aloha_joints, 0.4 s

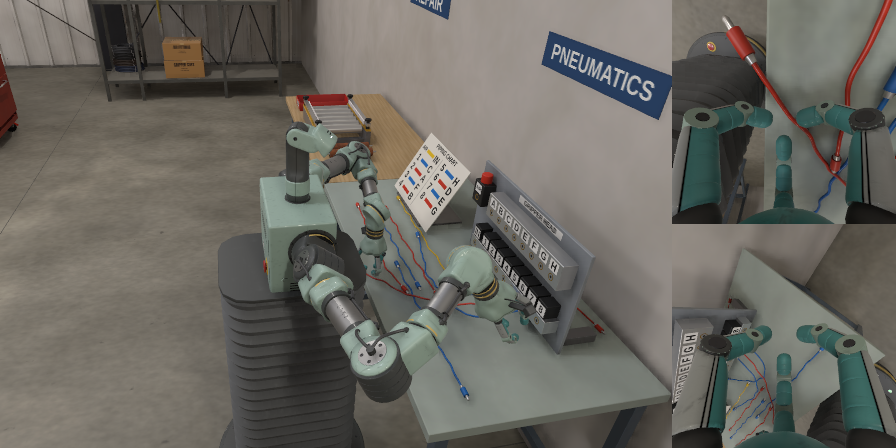R joints 144 84 -118 123 -124 93 11, 455 -429 328, 62 1 -79, -79 0 -62, 32, tips 0 -24 147, 21 12 146, -21 12 147. L joints 87 49 -114 139 -138 89 103, 315 206 31, -1 0 -100, 81 58 -1, 28, tips 0 23 132, 19 -11 132, -19 -11 132. Torso joints 405. Base. Camera -142 -1183 1112, 19 83 -52, 98 -20 4
[1.510, 0.855, -1.985, 2.421, -2.405, 1.547, 1.795, 0.20, 0.000, 0.023, 0.132, 0.019, -0.011, 0.132, -0.019, -0.011, 0.132, 2.506, 1.474, -2.067, 2.152, -2.157, 1.628, 0.192, 0.22, 0.000, -0.024, 0.147, 0.021, 0.012, 0.146, -0.021, 0.012, 0.147, 0.405, 0.000, 0.000, 0.000]

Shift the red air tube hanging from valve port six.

[1.426, 0.838, -2.003, 2.390, -2.499, 1.528, 1.856, 0.17, 0.000, 0.021, 0.132, 0.015, -0.009, 0.131, -0.016, -0.009, 0.131, 2.506, 1.474, -2.067, 2.152, -2.157, 1.628, 0.191, 0.22, 0.000, -0.024, 0.147, 0.021, 0.012, 0.146, -0.021, 0.012, 0.147, 0.405, 0.000, 0.000, 0.000]
